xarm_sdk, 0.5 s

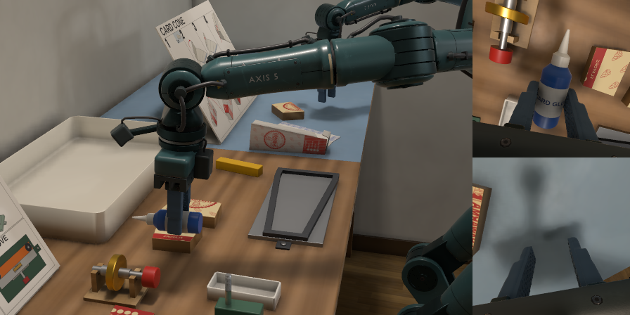R 461 -293 823, -1 -3 -100, -32 -95 4, 41. L 533 580 870, 6 1 -100, 13 -99 0, 31. Base. Camera 196 1377 1317, 27 -89 -37, -95 -30 1
right.set_servo_cartesian([461.3, -292.9, 822.8, 177.9, 0.1, -18.9])
right.set_gripper_position(319)
left.set_servo_cartesian([532.6, 580.2, 869.6, -179.9, -3.4, 7.4])
left.set_gripper_position(241)
base.move(0.0, 0.0, 0.0)

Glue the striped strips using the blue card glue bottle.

right.set_servo_cartesian([461.2, -293.2, 822.9, 178.0, 0.1, -18.9])
left.set_servo_cartesian([528.9, 456.3, 906.7, -186.8, 0.0, 20.4])
left.set_gripper_position(221)
base.move(-0.2, -0.2, 0.0)
